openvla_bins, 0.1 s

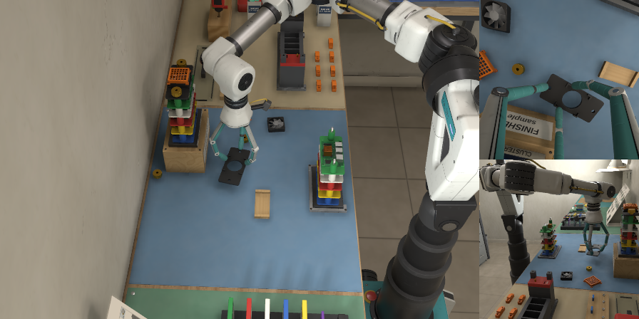R -5 -13 1631, 2 65 76, -27 73 -63, 55, tips 0 -31 199, 31 17 199, -31 17 199. Base. Camera 1283, -2 -65 -76

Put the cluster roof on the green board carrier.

133 123 119 128 114 111 58 128 129 128 127 127 128 129 128 128 128 128 128
